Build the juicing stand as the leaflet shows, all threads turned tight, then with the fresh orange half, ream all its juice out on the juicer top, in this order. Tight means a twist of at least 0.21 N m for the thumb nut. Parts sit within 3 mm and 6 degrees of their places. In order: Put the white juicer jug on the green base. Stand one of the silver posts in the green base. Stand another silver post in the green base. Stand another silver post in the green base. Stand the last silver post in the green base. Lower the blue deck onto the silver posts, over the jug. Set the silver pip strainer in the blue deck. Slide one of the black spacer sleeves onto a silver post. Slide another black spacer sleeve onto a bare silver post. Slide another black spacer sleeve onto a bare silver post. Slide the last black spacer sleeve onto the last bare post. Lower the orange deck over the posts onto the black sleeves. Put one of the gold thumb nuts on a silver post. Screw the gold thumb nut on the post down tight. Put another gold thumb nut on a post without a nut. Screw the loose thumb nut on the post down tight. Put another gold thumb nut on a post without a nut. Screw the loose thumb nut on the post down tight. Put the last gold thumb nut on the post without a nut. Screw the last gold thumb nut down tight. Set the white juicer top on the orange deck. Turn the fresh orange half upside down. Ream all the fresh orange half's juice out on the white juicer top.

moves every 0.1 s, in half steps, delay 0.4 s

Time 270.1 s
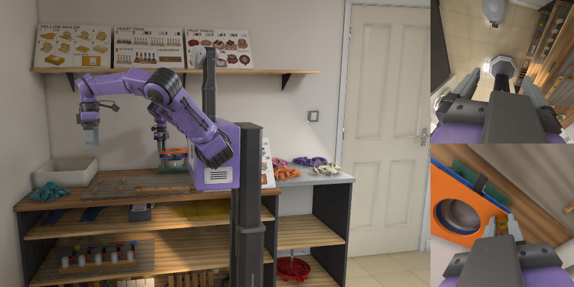C510 R411607766500600500443500418026e421531685 L386558541500600500482500598094e458503498

R500500500500536500500
R500500500500536500500
hold
hold
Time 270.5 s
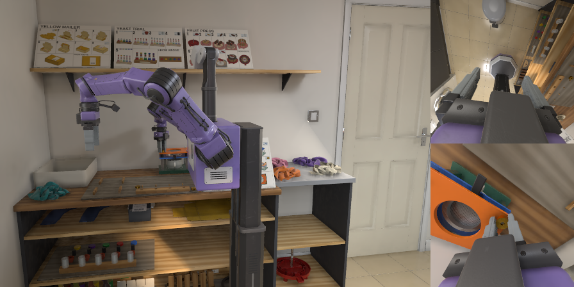C510 R411607766500600500442500419026e421531685 L386558541500600500482500598094e458503498

hold
hold
R498500499500502500511
hold
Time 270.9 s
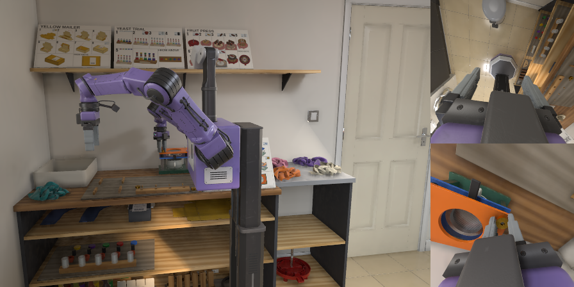C510 R411607766500600500429500430026e421531686 L386558541500600500482500598094e458503498

hold
hold
R501486498
R502466496
R497452477500494500500e494474474
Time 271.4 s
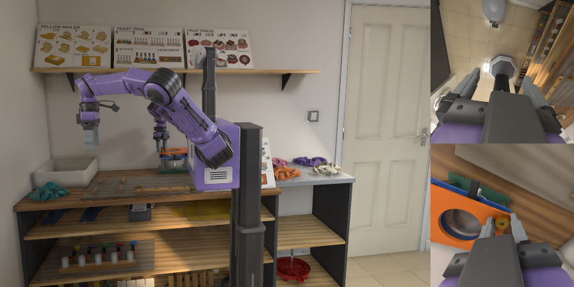C510 R411608766500600500428500430037e421531686 L386558541500600500482500598094e458503498

R486454444500486500500e481466442
R477472410500478500505e468464415
R472502391500470500500e465472401
R471526382498464499500e466482399
R471542382498460499500
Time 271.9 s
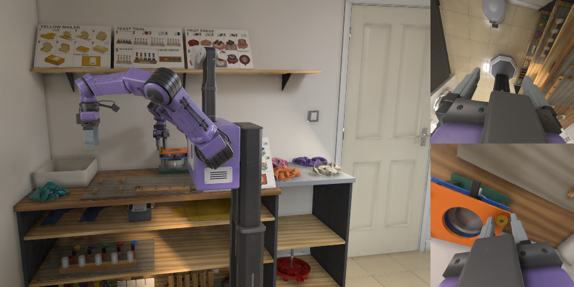C510 R411603765500600500429500430037e421529684 L386558541500600500482500598094e458503498

R470548384498458499500
R472552384498456499500
R472552384498456499500e486504408
R472552384498456499500e490508409
